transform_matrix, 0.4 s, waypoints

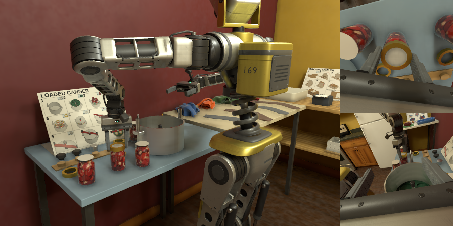R 392 -63 260, -18 98 -13, 98 18 0, 100. L 344 315 99, 0 0 -100, 42 91 1, 59. Base. Camera -482 821 469, 70 -67 -24, -69 -73 0
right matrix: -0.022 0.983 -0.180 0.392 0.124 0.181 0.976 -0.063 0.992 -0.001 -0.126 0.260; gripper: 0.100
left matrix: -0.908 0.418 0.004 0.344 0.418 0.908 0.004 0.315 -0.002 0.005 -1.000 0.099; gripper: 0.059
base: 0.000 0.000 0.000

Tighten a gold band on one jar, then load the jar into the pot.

right matrix: -0.022 0.983 -0.180 0.392 0.124 0.181 0.976 -0.063 0.992 -0.001 -0.126 0.261
left matrix: -0.902 0.433 0.004 0.344 0.433 0.902 0.004 0.315 -0.002 0.005 -1.000 0.102; gripper: 0.049
